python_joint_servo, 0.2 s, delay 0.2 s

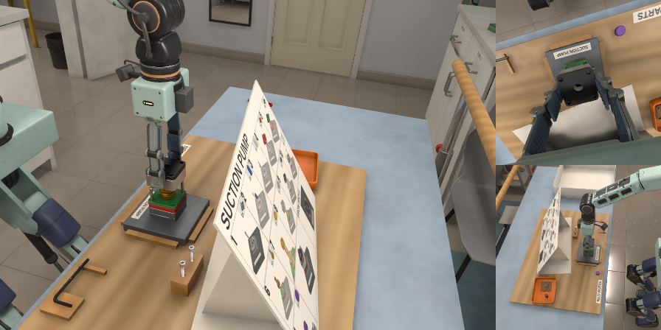R joints 1 18 0 107 1 56 -1, 480 -5 139, 0 1 -100, 0 100 1, 57. Torso joints 280. Base. Camera 778 -587 569, -20 82 -54, 96 27 6
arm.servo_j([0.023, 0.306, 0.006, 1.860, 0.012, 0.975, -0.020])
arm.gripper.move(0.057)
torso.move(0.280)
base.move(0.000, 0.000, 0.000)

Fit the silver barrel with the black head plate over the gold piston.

arm.servo_j([0.024, 0.328, 0.005, 1.883, 0.013, 0.930, -0.015])
arm.gripper.move(0.045)
